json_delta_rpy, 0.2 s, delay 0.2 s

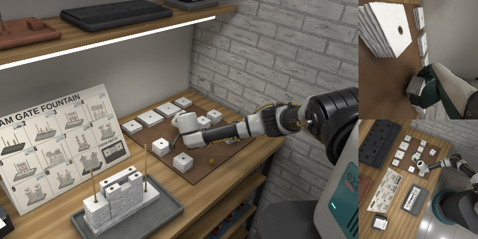R 230 -735 841, -53 -45 -72, 65 -76 0, 49, tips 16 15 124, 20 79 125, 4 79 125, -13 79 122, -28 76 109. Base. Camera 379 262 1575, -9 -82 -56, -100 7 6

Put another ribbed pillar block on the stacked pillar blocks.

{"arm": {"position": {"x": 0.2, "y": 0.8, "z": 19.7}, "grip": 0.35}}
